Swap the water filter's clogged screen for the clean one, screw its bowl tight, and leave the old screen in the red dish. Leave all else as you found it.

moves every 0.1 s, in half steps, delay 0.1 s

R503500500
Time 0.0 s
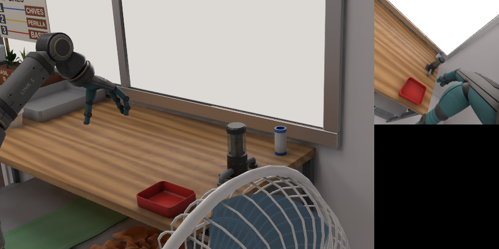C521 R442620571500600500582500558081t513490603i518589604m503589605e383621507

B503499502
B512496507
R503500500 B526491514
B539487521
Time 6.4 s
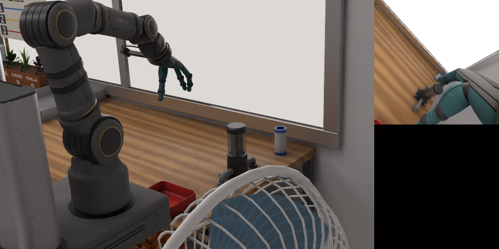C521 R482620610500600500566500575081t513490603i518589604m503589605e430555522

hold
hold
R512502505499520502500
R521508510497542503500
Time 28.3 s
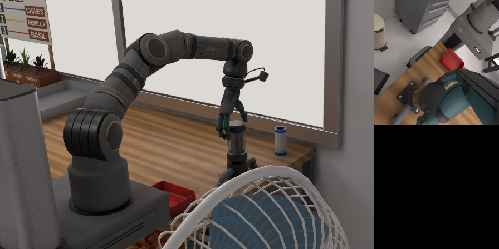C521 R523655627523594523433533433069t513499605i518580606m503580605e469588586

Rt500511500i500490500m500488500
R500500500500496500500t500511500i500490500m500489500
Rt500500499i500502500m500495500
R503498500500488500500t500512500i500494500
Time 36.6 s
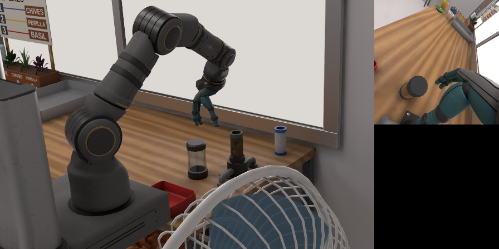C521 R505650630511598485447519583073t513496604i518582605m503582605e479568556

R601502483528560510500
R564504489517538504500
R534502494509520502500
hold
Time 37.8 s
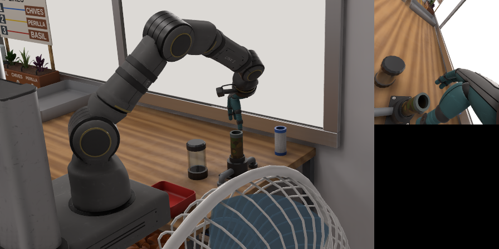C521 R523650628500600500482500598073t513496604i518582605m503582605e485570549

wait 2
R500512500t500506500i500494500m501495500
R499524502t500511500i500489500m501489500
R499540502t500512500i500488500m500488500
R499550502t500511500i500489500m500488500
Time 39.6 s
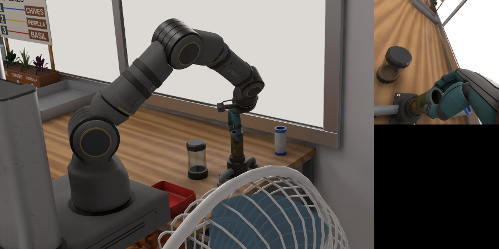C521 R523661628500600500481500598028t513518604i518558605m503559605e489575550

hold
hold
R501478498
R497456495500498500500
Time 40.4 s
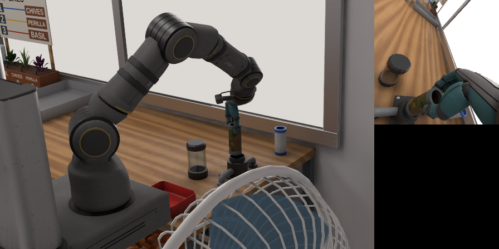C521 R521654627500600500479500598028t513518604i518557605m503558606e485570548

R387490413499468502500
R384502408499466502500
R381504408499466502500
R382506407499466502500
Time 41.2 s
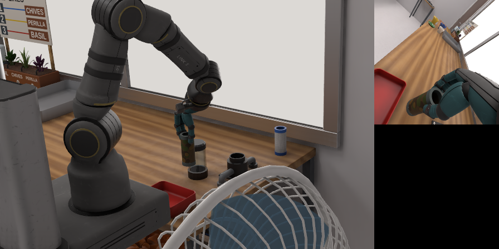C521 R486650600501600501447500585028t513518604i518557605m503558606e459553537

R427560444499478502500
R457564467t500516496
R482548485
hold
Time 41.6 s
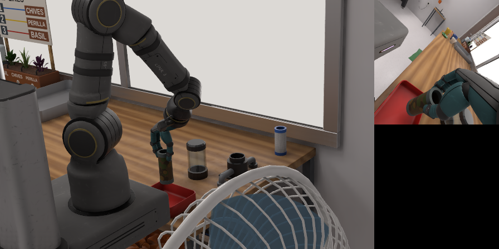C521 R472658590500600500437500577028t513518604i518557605m503558606e453552538

R498510499
hold
hold
hold
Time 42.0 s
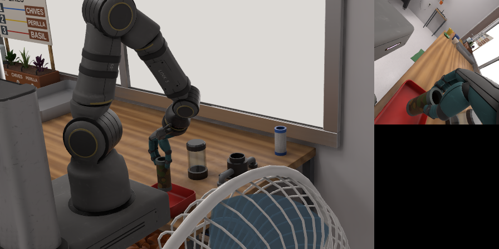C521 R471661589500600500436500577028t512518604i518557605m503558606e457553537

R503520500m501493497
R503538500
R503554500
R503556500
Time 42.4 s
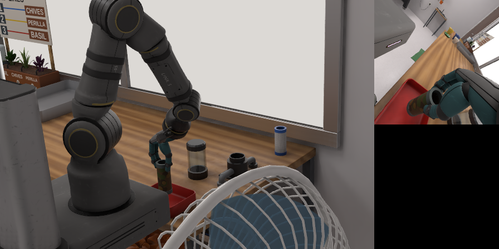C521 R472664589500600500436500577028t512518604i518557605m504558605e460554536

R502546501
R502534501
hold
R500508500
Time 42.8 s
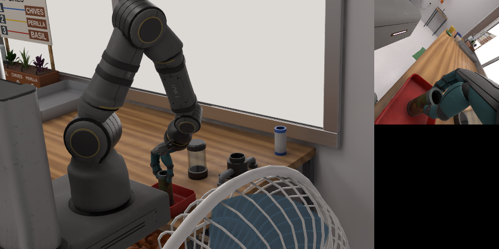C521 R472672590500600500436500577028t512518604i518557605m504558605e471558534

hold
hold
hold
Rt501512498i499493499m500495499
R503500500500498500500t500504500i500498500m500498500
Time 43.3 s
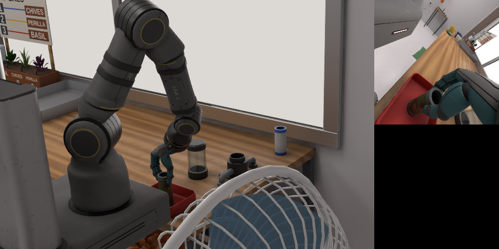C521 R472672590500600500436500577028t512517604i518557605m504558605e473559534

Rt500499500i500501500m500501500
Rt500499500m500501500
Rt500499500i500502500m500502500
R500494500t500498500i500502500m500503500
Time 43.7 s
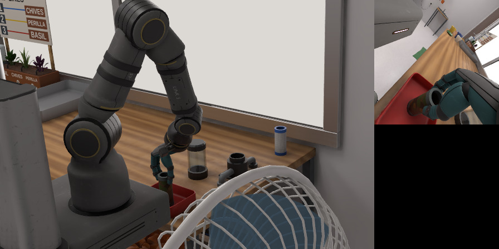C521 R472672589500600500435500576031t512515605i518559605m503560605e473559534

R500476500t500495500i500507500m500506500
R502450501t501490500i500512500m500511500
R511412509500506500500t501486500i500516500m500515500
R525388521500512500500t501485500i500516500m500516500
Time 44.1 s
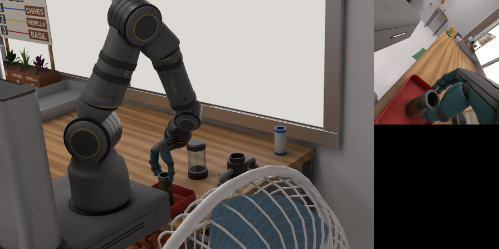C521 R472668590500600500435500576047t512509605i518568606m503568606e469557535

R555396546502530501500t500491500
R587422573503546503500
R615458596505558504500
R632484608505566504500
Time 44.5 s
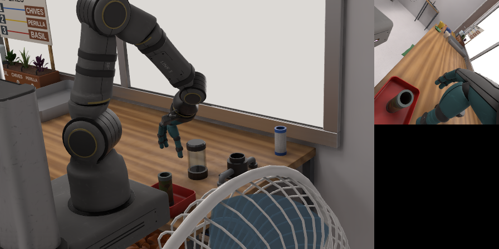C521 R480653597500600501448500586071t513497605i518581606m503581606e454552537

R635500613506568502500
R636506614504570501500
R636508614506570500500
R636508614506570500500
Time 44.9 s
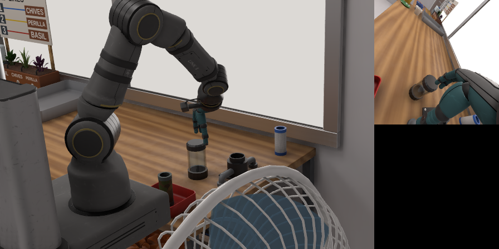C521 R501652614499600503481497598072t512497605i518581606m503582606e470558538

R636508614507570498500
R636506614510570498500
R635506616511570496500
R635504616512570495500
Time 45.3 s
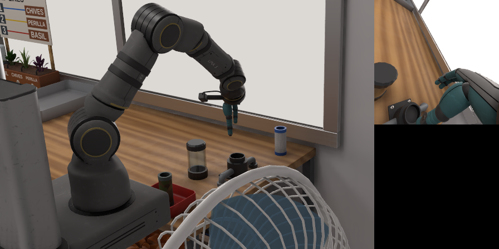C521 R522654631500600506518494598072t512497605i518581606m503582606e479565548

R635504613512570492500
R635504613513570490500
R632510610513568487500
R623516606513564487500
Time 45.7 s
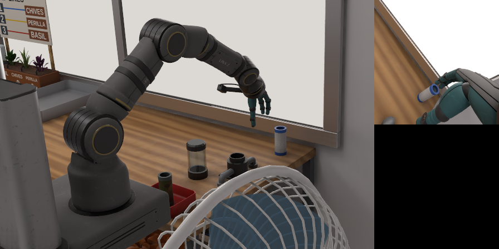C521 R544655648505599510553489584072t512497605i518581606m503582606e481576566

R591530587510550488500
R558538564507532488500
R526534537505516491500
hold
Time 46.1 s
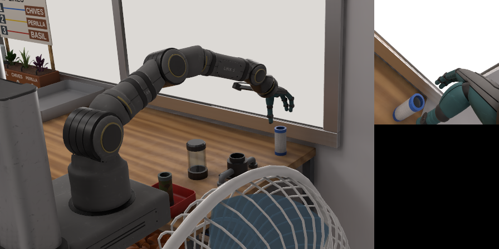C521 R559659661513598513572482567072t512497605i518581606m503582606e479596583

hold
hold
hold
R500500500
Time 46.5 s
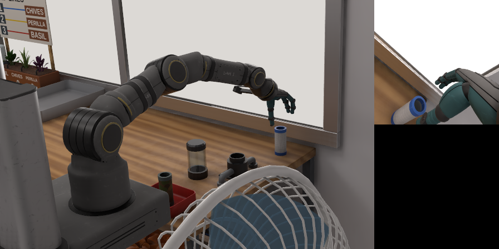C521 R559661662515598513573480565072t512497605i518581606m503582606e479601585

R499508502t500504500i500495500m500495500
R497522503t500510500i500490500m500490500
R499540504t500510500i500489500m500489500
R499554504500502500500t500510500i500490500m500488500
R500560503t500509500i500489500m500488500
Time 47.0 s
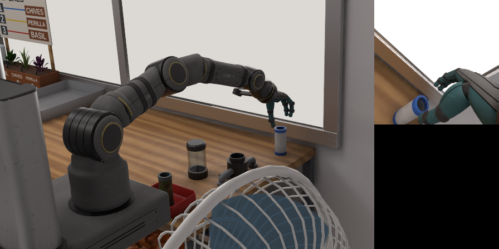C521 R559664663515598513573480565055t513505605i518572606m503573606e479603585

R500558500t500509500i500489500m500487500
R500546500t500509500i500488500m500488500
R501528498500498500500t500510500i500493500m500494500
Rt500501499i500498499m500499499
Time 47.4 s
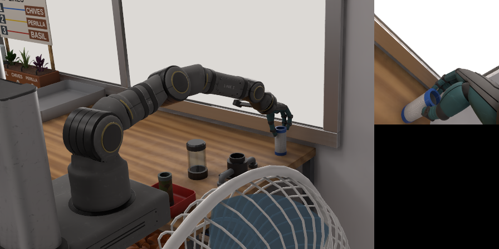C521 R559673663515598513574480565032t513514605i518560606m503559606e480609586

R501504498t501507498i499495498m500497498
Rt501513497i499491497m500495497
Rt501515497i499490498m500494498
Rt501516496i500489497m500493498
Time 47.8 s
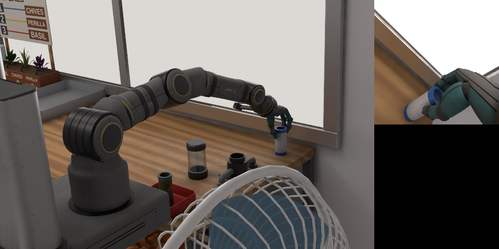C521 R559674663515598513573480565030t513516604i518558605m503558605e481610586

hold
hold
R500480500t500516497
R498456499500498500500
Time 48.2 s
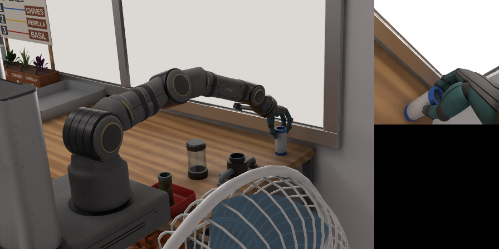C521 R559674663515598513573480565028t513516604i518557605m503557605e481610586

R495416496500494500500t500513498i499492498
R489388485500488500500t500511498i499494499m501495499
R468384460499472502500
R443398434497452503500t501512498
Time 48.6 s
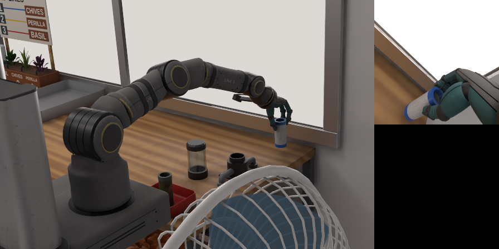C521 R559665662515598513571480567028t512516604i518556605m503557605e480602585

R416430414497430503500t501514497i500492498
R396456403497416503500t501515497i500491498m500494498
R386476399499408502500t501517496i499490497e545422347
R386484397497406500500m500493498e535448362
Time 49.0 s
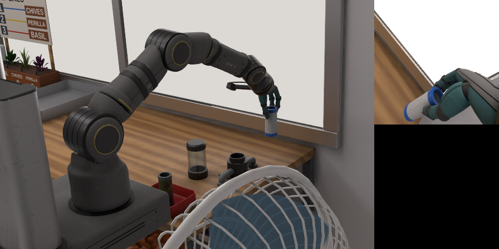C521 R548653651509598515549482585028t512516604i518556605m504557605e484580568

R387494395499406502500e524466381
R394506399499412502500
R419522419499430502500
R444536445499452502500
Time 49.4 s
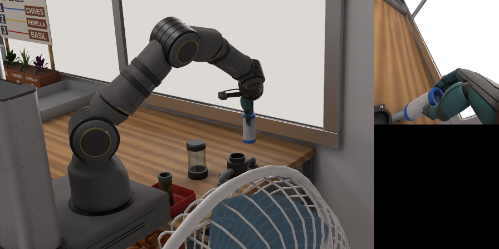C521 R530651635502599516503484599028t512516604i517556605m503557605e488573548

R470532470
R487522487500488503500
Rt500512498i500494498m500496498
hold
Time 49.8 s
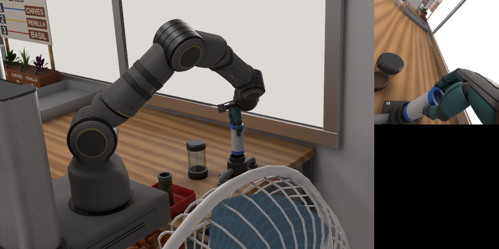C521 R523656628498599516483484597028t512516604i517556605m503557605e490574543

R501500498499500502500
Rm501495499
hold
R500500500
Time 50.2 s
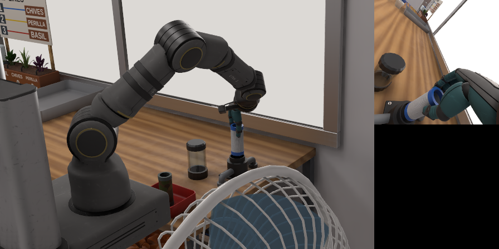C521 R523656628497599516482484597029t512516604i518556605m503557605e490574543

hold
R498502499
R497504497
R497508497
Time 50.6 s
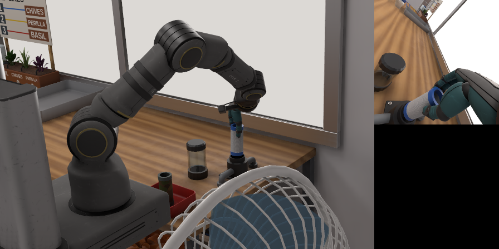C521 R523656628497599516482484597029t512516604i518556605m504557606e490574543

R498512499
R501514498
R501514498
R501512498
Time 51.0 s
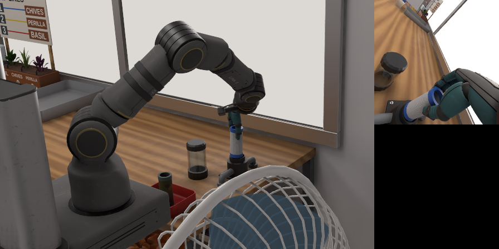C521 R522658628497599516482484597029t512516604i518556605m504557606e491575543

R500500500t501513498i500493499
R500498500t502514497i500492498m500494498
hold
hold
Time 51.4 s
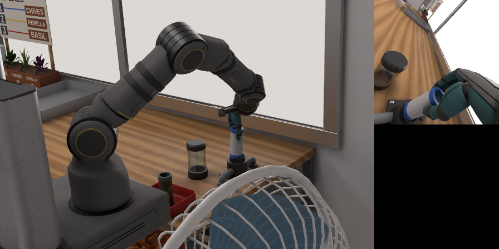C521 R522659628497599516482484597028t512516604i518557605m504558606e491575543

hold
hold
R500494500t501512498i499493499
R500490500t501511498i499494499
hold
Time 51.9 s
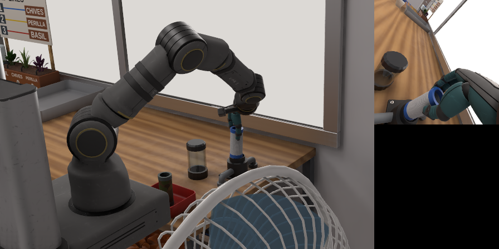C521 R522658628497599515482484597028t512516604i518556605m503557606e491575543

R500492500
hold
hold
hold
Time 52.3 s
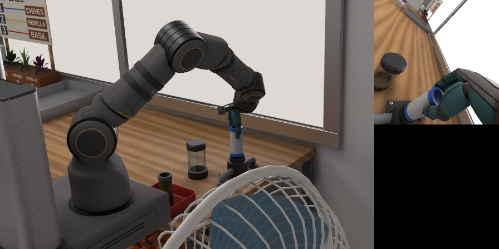C521 R522657628497599516482484597028t513516604i518557605m503557605e490574543

hold
R503500500
R503502503
R503506503
R502510501
R500514500
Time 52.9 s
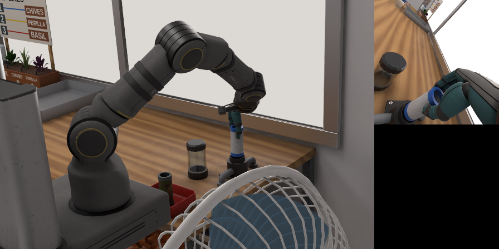C521 R523658628497599516482484597028t513516604i517557605m503557605e491575543

R501514498
R500514500
R500514500
R500516500
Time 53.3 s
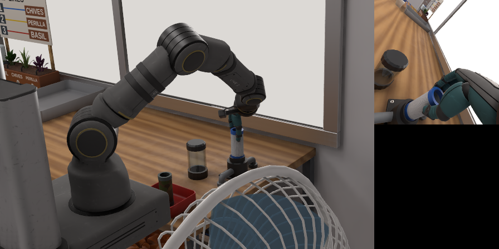C521 R523660628497599516482484597028t513516604i517557605m503557605e492576543

R500514500
R501510498
hold
Rt500512498i500493498
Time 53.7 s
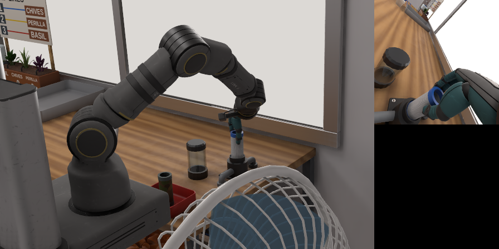C521 R523662628497599516482484597028t513516604i518557605m503557605e493577543

Rt500514498i500492498
R500500500t500516497i500490497m500493498
hold
R502500501
hold
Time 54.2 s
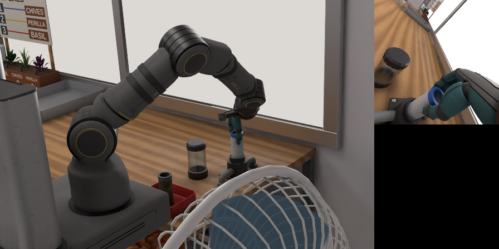C521 R523662628497599516482484597028t512516604i518556605m503557605e493577543

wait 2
Rt500514497i499492498m501494498
R500500500500498500500t500506499i500497499m500498499
Rt500499500i500501500m500501500
Rt500499500i500501500
